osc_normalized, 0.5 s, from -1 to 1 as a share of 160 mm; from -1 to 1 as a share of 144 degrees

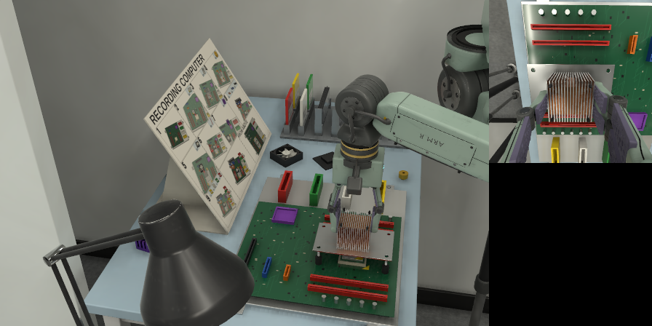R 424 243 109, 0 1 -100, 100 1 0, 57. Base. Camera 359 1136 809, 24 -81 -54, -97 -26 -5

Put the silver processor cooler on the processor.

[-0.001, -0.006, -0.113, 0.000, 0.000, 0.000, 0.17, 0.000, 0.000, 0.000]
